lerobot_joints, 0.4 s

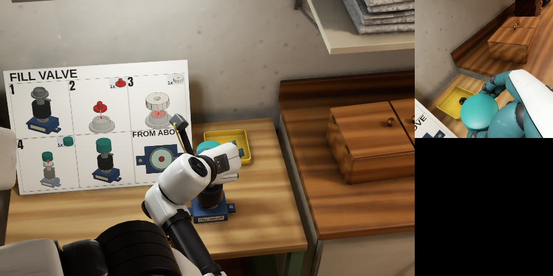R joints -6 27 112 -19 -72 118, 458 -438 199, 71 0 -70, 0 -100 0, 51, tips 16 14 124, 24 80 125, 6 80 125, -10 42 56, -22 41 51. Torso joints 459. Base. Camera -410 -112 1187, 66 -24 -71, -34 -94 0
{"j1.pos": -5.8, "j2.pos": 27.2, "j3.pos": 111.7, "j4.pos": -18.7, "j5.pos": -71.7, "j6.pos": 118.2, "grip.pos": 53, "thumb_x.pos": 15.7, "thumb_y.pos": 13.8, "thumb_z.pos": 124.5, "index_x.pos": 23.8, "index_y.pos": 79.7, "index_z.pos": 125.1, "middle_x.pos": 6.3, "middle_y.pos": 80.2, "middle_z.pos": 125.1, "ring_x.pos": -10.5, "ring_y.pos": 42.1, "ring_z.pos": 56.2, "little_x.pos": -21.9, "little_y.pos": 41.5, "little_z.pos": 50.7, "t1.pos": 459.1, "forward.pos": 0.0, "left.pos": 0.0, "turn_left.pos": 0.0}

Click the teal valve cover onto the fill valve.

{"j1.pos": -6.0, "j2.pos": 25.4, "j3.pos": 108.4, "j4.pos": -20.8, "j5.pos": -68.2, "j6.pos": 118.9, "grip.pos": 38, "thumb_x.pos": 18.4, "thumb_y.pos": 52.8, "thumb_z.pos": 112.7, "index_x.pos": 21.8, "index_y.pos": 58.1, "index_z.pos": 121.1, "middle_x.pos": 6.0, "middle_y.pos": 58.5, "middle_z.pos": 119.1, "ring_x.pos": -10.7, "ring_y.pos": 42.4, "ring_z.pos": 55.9, "little_x.pos": -21.5, "little_y.pos": 41.4, "little_z.pos": 50.7, "t1.pos": 459.1, "forward.pos": -0.1, "left.pos": 0.0, "turn_left.pos": 0.0}
